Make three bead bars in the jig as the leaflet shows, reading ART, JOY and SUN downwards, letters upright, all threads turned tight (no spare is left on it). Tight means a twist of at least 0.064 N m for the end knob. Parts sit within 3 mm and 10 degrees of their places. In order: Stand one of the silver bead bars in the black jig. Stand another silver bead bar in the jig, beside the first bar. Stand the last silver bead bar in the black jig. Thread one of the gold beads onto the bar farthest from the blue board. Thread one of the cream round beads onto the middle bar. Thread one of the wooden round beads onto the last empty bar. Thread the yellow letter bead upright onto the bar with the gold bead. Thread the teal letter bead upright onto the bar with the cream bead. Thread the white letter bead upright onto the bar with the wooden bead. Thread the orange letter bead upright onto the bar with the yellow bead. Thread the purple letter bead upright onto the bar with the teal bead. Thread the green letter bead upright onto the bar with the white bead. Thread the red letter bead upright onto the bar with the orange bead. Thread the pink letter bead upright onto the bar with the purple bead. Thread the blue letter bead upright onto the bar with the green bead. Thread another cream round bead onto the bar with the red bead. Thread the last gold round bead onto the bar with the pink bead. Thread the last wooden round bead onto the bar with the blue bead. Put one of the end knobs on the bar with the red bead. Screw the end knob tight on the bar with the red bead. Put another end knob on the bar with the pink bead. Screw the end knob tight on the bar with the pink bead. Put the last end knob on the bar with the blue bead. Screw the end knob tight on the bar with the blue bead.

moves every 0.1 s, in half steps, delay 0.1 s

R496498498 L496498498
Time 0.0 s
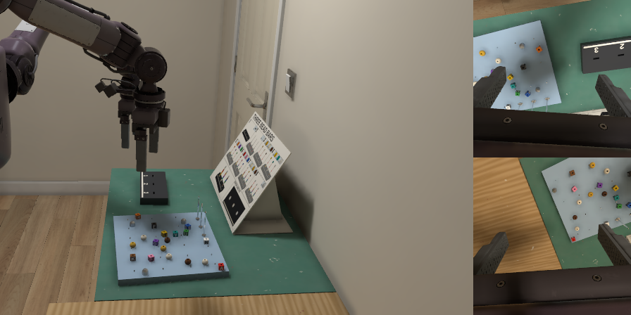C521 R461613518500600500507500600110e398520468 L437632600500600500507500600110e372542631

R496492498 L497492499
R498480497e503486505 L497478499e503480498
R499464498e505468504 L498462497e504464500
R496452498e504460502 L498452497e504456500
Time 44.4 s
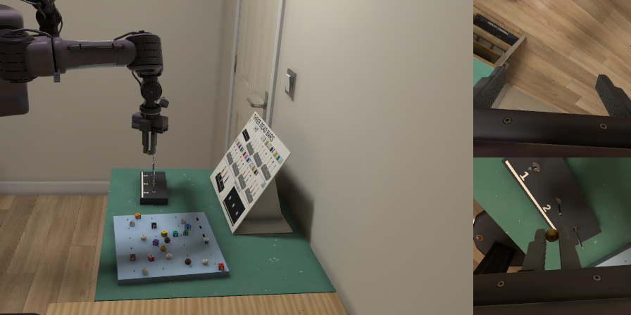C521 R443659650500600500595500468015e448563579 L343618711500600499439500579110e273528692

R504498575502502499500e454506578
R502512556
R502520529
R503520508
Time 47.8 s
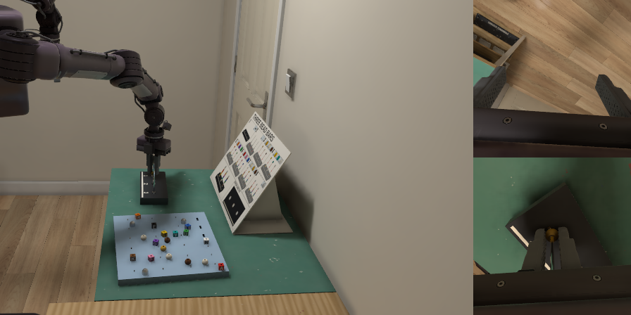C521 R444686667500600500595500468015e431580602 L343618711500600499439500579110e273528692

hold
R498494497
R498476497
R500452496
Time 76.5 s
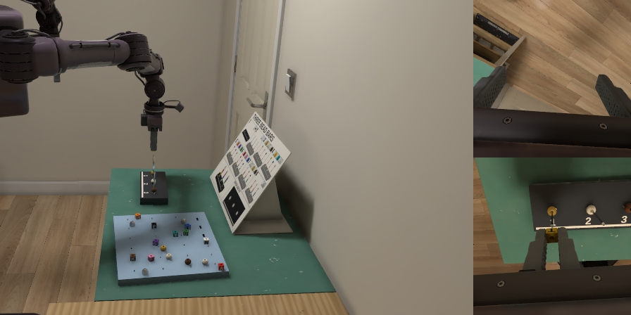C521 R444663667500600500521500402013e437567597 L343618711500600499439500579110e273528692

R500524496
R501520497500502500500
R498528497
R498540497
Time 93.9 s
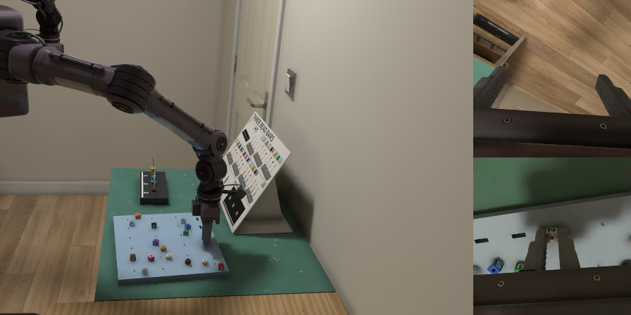C521 R497689562500600500519500402013e449574526 L343618711500600499439500579110e273528692

R494464506
R481450526
R460452558
R443460583
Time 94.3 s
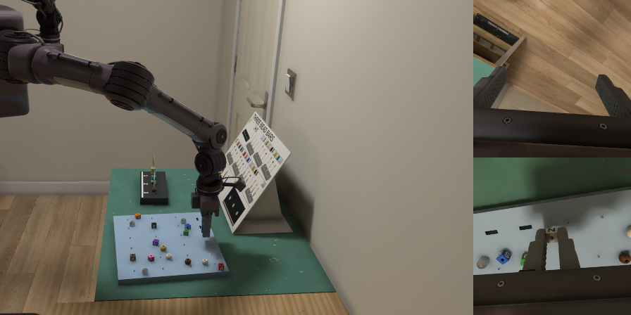C521 R495682564500600500519500402013e448571523 L343618711500600500439500579110e273528692

R436466594500498500500e515486531
R435466600
R432466599
R432466599
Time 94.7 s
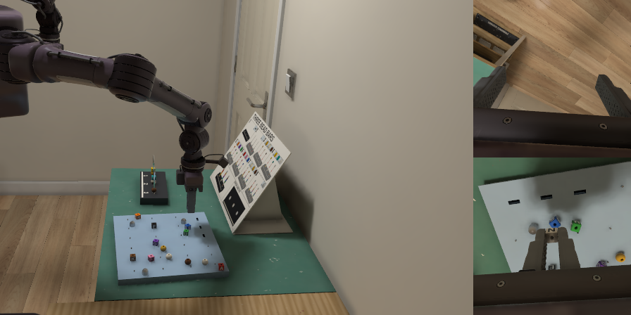C521 R482674584501600500520500402013e450568528 L343618711500600499439500579110e273528692

R434466598
R435466597e512488573
R435464597501498502500
R438462593
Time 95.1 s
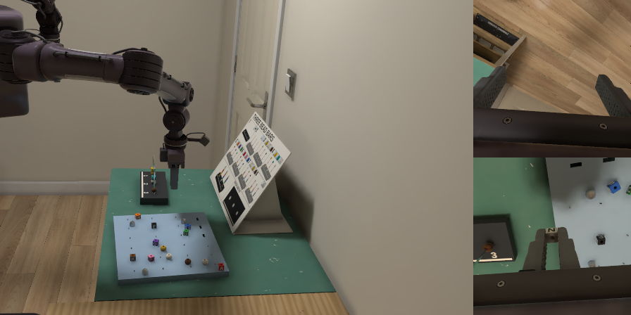C521 R467667606500600500519500402013e453566541 L343618711500600500439500579110e273528692

R439464587500498500500
R447472578e496476578
R456486562e492476574
R472502541
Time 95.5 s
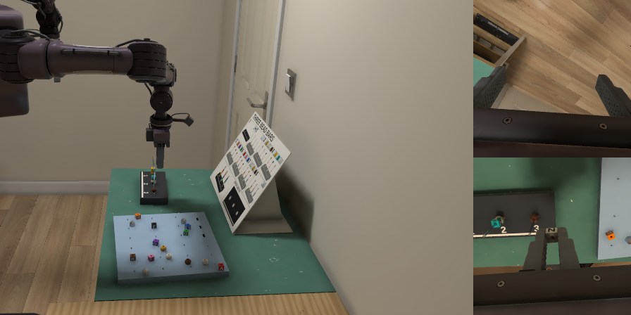C521 R454660626500600500521500402013e453563557 L343618711500600499439500579110e273528692

R486516518
R496516505
hold
hold
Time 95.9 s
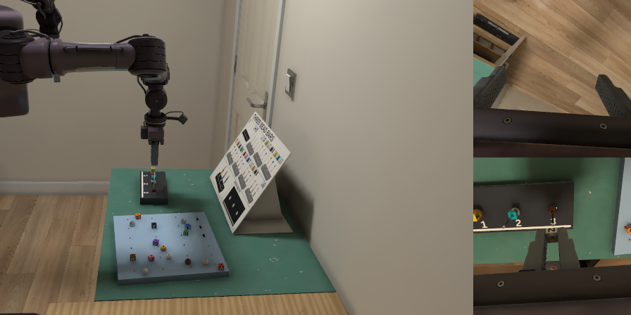C521 R450662632500600500521500402013e452563564 L343618711500600499439500579110e273528692

hold
hold
hold
R500500496
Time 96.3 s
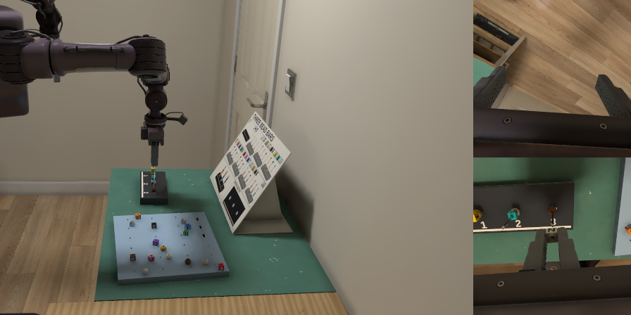C521 R450662632500600500521500402013e452563564 L343618711500600499439500579110e273528692

R501500494
hold
R500500496
hold
hold
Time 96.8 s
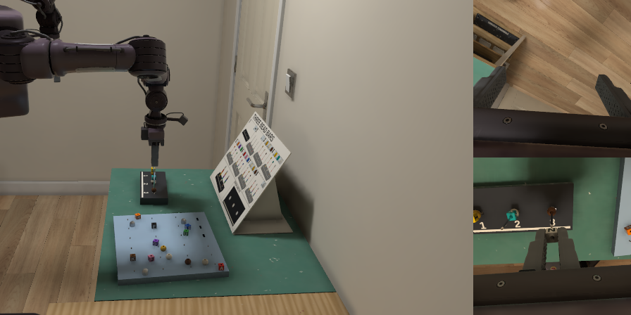C521 R450662632500600500521500402013e452563564 L343618711500600499439500579110e273528692

R499512498
R499524498500498500500
R499524498
R501520497
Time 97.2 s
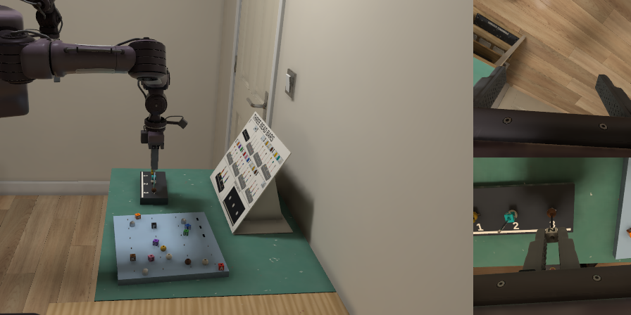C521 R450666632500600500522500402013e452565565 L343618711500600499439500579110e273528692

R500528496
R499540498
R499550498
R499552498
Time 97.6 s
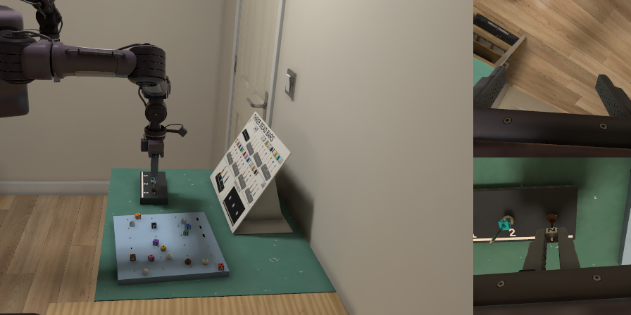C521 R450674632500600500522500402013e452569566 L343618711500600499439500579110e273528692

R501542497
R500528496
R498514497
hold
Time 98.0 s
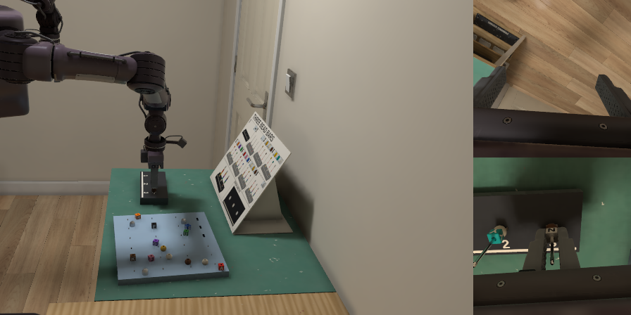C521 R450682632500600500522500402013e451574568 L343618711500600499439500579110e273528692

hold
hold
R501500497500500500512
hold
hold
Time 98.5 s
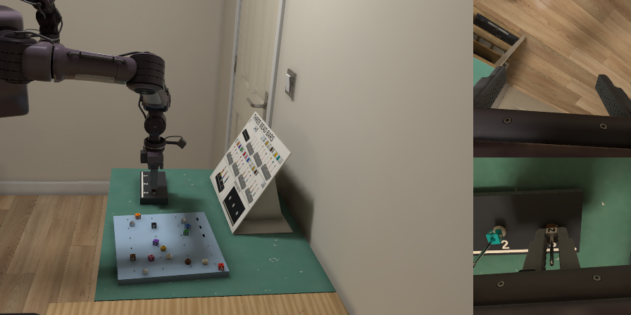C521 R450682632500600500522500402013e451574568 L343618711500600499439500579110e273528692

hold
hold
hold
R499494498
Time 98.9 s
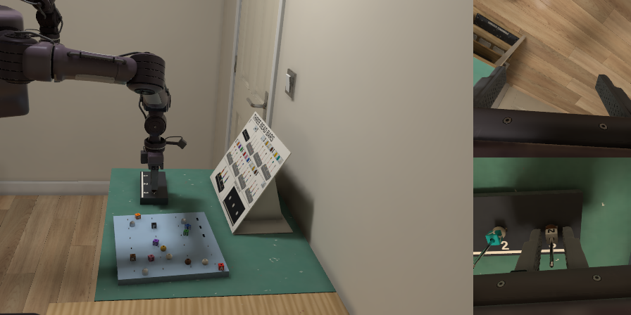C521 R450682632500600500522500402025e451574568 L343618711500600499439500579110e273528692

R499474498
R499450498
R498428497e505460490
R497418492e503450486
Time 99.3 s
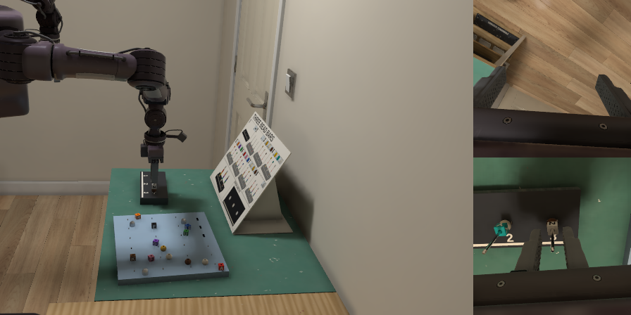C521 R450675632500600500522500402025e451572567 L343618711500600499439500579110e273528692

R493432478500494500500e505462471
R486456459500486500500e505476462
R484492430498478501500
R482524407499472503500
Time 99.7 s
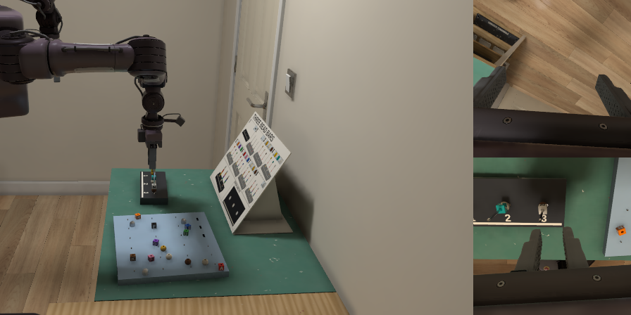C521 R448662626501600500529500404025e453563560 L343618711500600499439501579110e273528692

R483544397501470502500
R487552395500470500500
R488548401500472500500
R490544412500476500500
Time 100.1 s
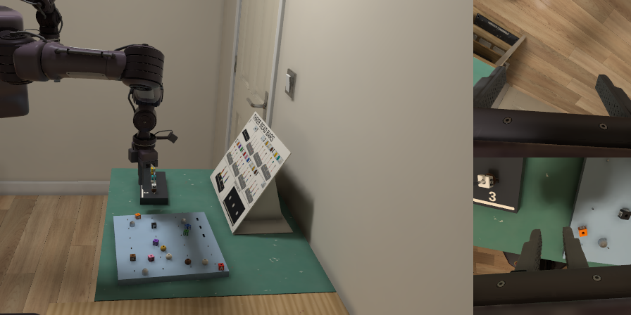C521 R445672604500600500550500413025e453565542 L343618711500600499439500579110e273528692

R492544434500482500500
R493544455500488500500e492526468
R497536476500494500500
R500526488
